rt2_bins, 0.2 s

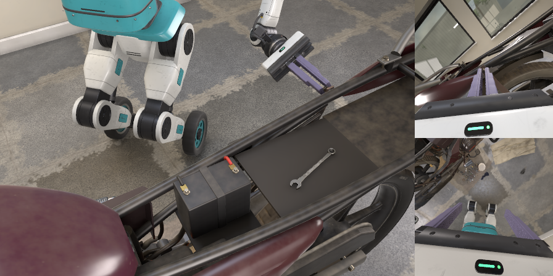R 373 11 1042, 0 0 -100, 0 -100 0, 128. L 283 701 761, 70 71 -1, 60 -60 -52, 9. Camera 1054 698 1354, -65 -25 -72, -31 95 -5

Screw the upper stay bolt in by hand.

0 128 128 128 128 128 128 0 128 128 128 184 183 135 207
